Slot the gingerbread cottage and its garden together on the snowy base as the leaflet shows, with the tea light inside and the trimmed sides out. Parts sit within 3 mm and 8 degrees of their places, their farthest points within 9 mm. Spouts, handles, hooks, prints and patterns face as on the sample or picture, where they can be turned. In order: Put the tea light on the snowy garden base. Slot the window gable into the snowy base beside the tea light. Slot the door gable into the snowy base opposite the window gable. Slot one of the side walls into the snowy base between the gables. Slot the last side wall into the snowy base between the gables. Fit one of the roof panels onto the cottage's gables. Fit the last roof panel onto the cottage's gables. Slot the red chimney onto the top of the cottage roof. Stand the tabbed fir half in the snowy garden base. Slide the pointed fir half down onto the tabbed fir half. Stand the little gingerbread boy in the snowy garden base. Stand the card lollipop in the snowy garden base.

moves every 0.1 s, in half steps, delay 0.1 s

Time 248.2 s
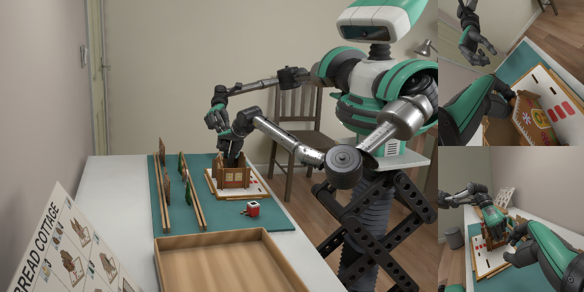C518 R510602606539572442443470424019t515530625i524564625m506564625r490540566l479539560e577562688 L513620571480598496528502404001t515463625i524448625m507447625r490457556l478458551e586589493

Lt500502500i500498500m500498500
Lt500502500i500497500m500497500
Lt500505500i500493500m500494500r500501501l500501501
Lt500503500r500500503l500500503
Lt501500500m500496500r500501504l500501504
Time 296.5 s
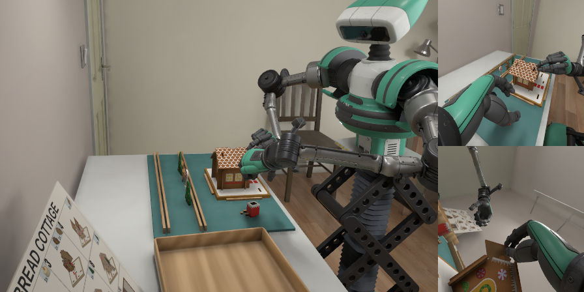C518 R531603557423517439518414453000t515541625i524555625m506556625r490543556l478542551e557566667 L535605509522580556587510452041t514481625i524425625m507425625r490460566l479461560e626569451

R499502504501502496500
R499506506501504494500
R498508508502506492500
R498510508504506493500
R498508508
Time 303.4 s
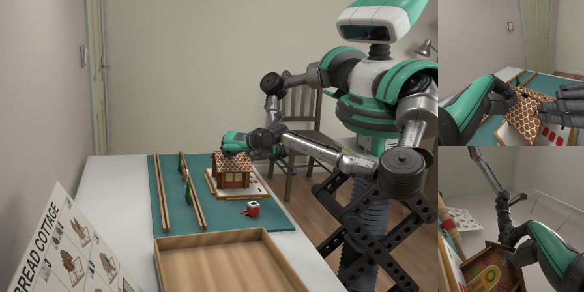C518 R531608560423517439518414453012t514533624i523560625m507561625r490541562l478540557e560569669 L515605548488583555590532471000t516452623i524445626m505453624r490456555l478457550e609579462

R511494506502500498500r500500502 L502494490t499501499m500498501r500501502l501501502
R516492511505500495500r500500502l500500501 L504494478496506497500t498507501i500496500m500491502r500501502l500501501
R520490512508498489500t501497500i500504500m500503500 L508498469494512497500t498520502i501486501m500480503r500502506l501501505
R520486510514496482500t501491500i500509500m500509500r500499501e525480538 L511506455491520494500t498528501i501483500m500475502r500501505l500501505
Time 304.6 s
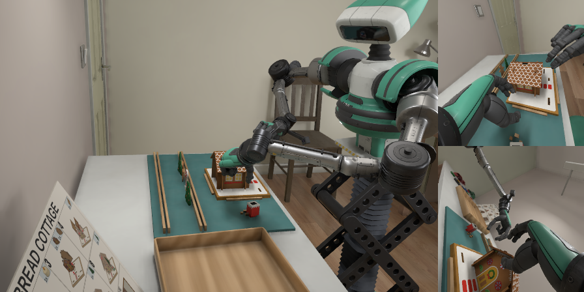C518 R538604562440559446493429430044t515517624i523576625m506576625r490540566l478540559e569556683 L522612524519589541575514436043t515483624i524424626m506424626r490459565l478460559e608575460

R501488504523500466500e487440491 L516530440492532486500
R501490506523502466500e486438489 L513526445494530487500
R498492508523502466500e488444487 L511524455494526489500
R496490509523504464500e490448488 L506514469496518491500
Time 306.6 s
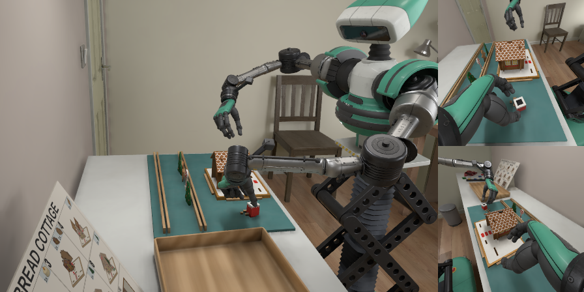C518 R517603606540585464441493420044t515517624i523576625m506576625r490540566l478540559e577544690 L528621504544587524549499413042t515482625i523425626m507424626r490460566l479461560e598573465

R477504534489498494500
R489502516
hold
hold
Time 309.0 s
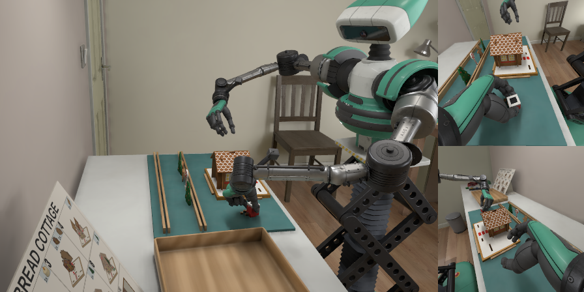C518 R512604614544579457442489420044t515517624i523576625m506576625r490540566l478540559e576546689 L531628506544587524551499414021t515471624i523435626m506435625r490460563l480461556e601576464

L500468500
L502460500r500500497l500500498
L502462500l500499498
L500474498r499499498
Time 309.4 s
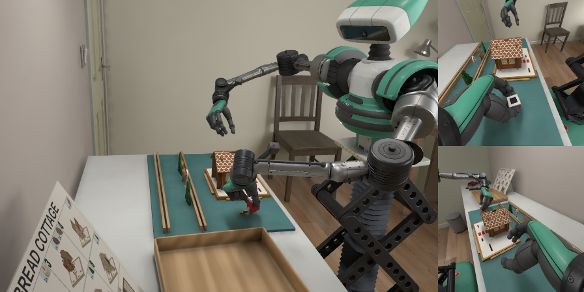C518 R512604614544579457442489420044t515517624i523576625m506576625r490540566l478540559e576546689 L531624506544587524551499414021t515471625i523436626m506435625r491460560l479461554e602575463

L500486500l500499499
Lt501489497l500499499
Lr500499499
hold
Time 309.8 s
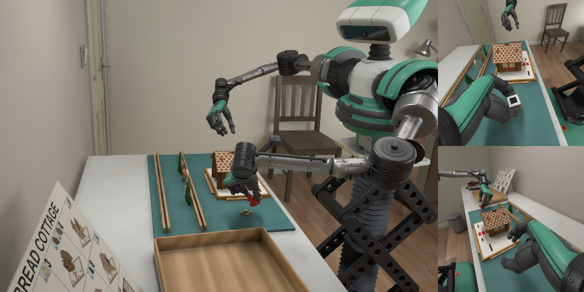C518 R512604614544579457442489420044t515517624i523576625m506576625r490540566l478540559e576546689 L531619506544587524551499414021t515472625i523436626m506436625r490460557l479460552e602573463

hold
L498494508r500498499l500499499
L495484517500502500500
L489468535500506500500
L484454550498510500500
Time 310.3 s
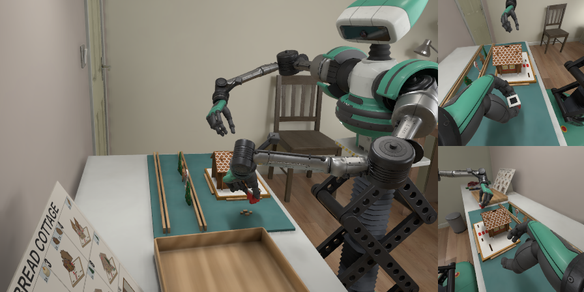C518 R512604614544579457442489420044t515517624i523576625m506576625r490540566l478540559e576546689 L530617508544587524550499414021t515472625i523436626m506436625r490457556l478458551e601573463

L479442567498512500500e454480526
L474436581498514500500e446476534
L472436588498514500500
L472442592498516500500
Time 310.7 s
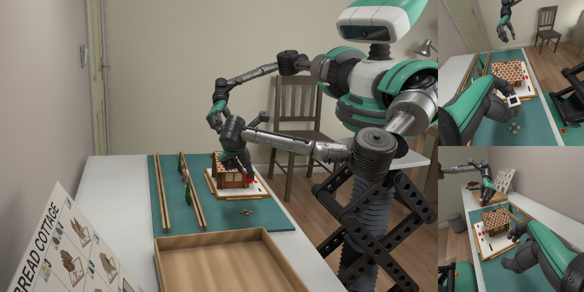C518 R512604614544579457442489420044t515517624i523576625m506576625r490540566l478540559e576546689 L526606522546587519542497409021t515472625i523436626m506436625r490457556l478458551e593570468

L471448594500516498500
L471456598500516498500
L470468600498516498500
L471478598498516500500
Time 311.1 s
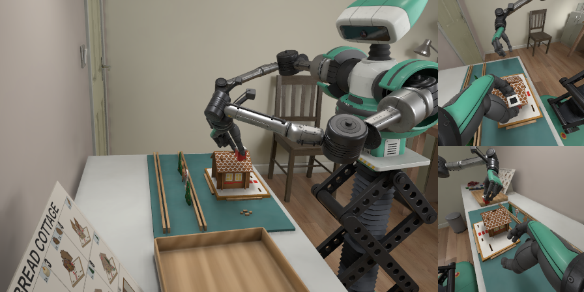C518 R512604614544579458442489420044t515517624i523576625m506576625r490540566l478540559e576546689 L520596541549586513532496405021t515472625i523436626m506436625r490457556l478458551e580566481

L473490584498514500500
L479498567500512500500
L488504542500508500500
L493504523500504500500
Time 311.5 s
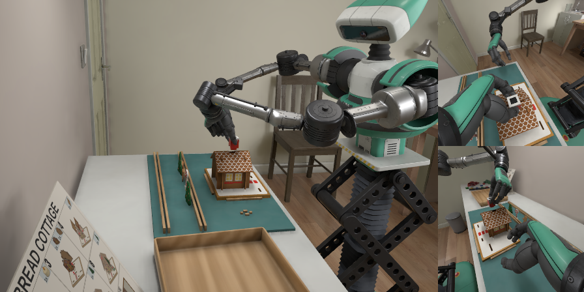C518 R512604614544579457442489420044t515517624i523576625m506576625r490540566l478540559e576546689 L515595557551586508523495403021t515472625i523436626m506436625r490457556l478458551e571562499

L496502507
hold
hold
hold
L504500501498500510500e504498478
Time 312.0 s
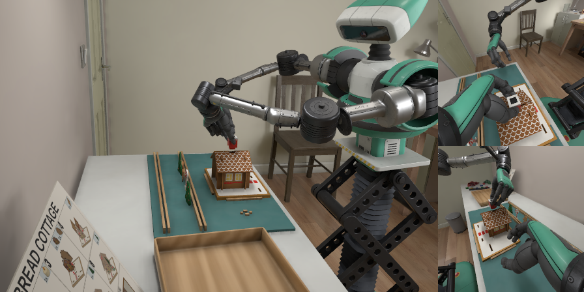C518 R512604614544579457442489420044t515517624i523576625m506576625r490540566l478540559e576546689 L514595559551586507522495403021t515472625i523436626m506436625r490457556l478458551e569561503

L508500502494500519500
L512500502492502529500
L514500503492502531500
L510502502493500525500
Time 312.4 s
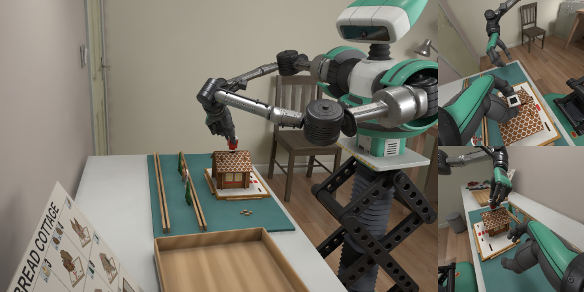C518 R512604614544579457442489420044t515517624i523576625m506576625r490540566l478540559e576546689 L515596559541591504522494403021t515472625i523436626m506436625r490457556l478458551e571561497

L506504501497500514500
L504508501
L502506500
L500504500501500496500t500489497
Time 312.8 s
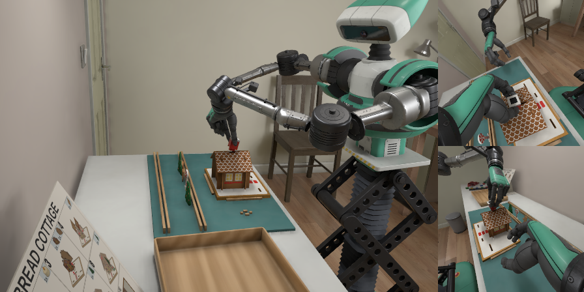C518 R512604614544579457442489420044t515517624i523576625m506576625r490540566l478540559e576546689 L516596559530595501522494403021t515472625i523436626m506436625r490457556l478458551e573562492

L498502500502500490500
L494504499504500478500
L488506498506500471500
L486506497506500471500
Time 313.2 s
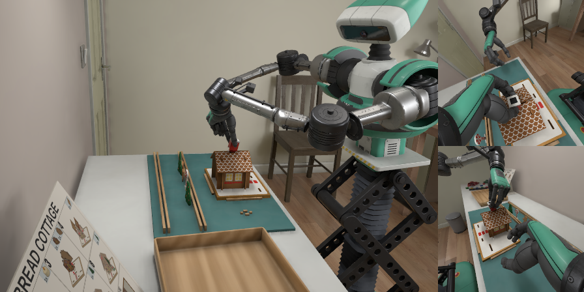C518 R512604614544579457442489420044t515517624i523576625m506576625r490540566l478540559e576546689 L516597559537593502522494403021t514472624i523436625m506436625r490457556l478458551e572563494

L490506498505500476500
L494504499
L498504500
hold
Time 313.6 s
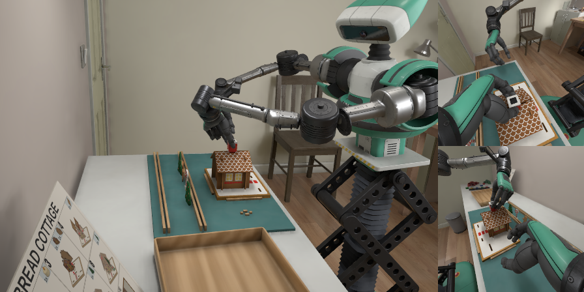C518 R512604614544579457442489420044t515517624i523576625m506576625r490540566l478540559e576546689 L514599559551586506521494402021t514472624i523436625m506436625r490457556l478458551e569561504

hold
hold
L500502500
L500504500
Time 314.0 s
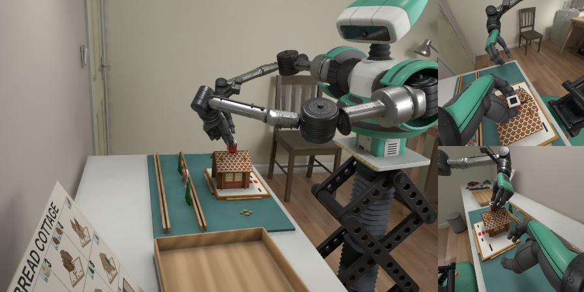C518 R512604614544579457442489420044t515517624i523576625m506576625r490540566l478540559e576546689 L514599559551586505521494402021t514472624i523436625m506436625r490457556l478458551e569561504

L500508500
L500510500
L500510500
L502508500
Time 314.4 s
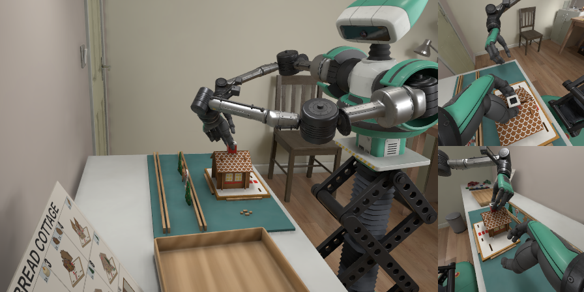C518 R512604614544579457442489420044t515517624i523576625m506576625r490540566l478540559e576546689 L514600559551586505521494402021t514472624i523436625m506436625r490457556l478458551e569562504

hold
hold
hold
L500502500t501494499i500503499m500502499
L502500500t499500500i500501500m500501500
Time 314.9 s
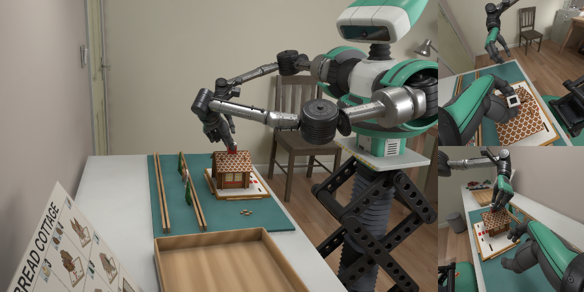C518 R512604614544579457442489420044t515517624i523576625m506576625r490540566l478540559e576546689 L514601559551586505521494402021t514472624i523436625m506436625r490457556l478458551e569562504

Lt500501500i500499500m500499500
L502500500t500501500i500498500m500498500
Lt500502500i500497500m500497500
Lt500502500i500497500m500497500
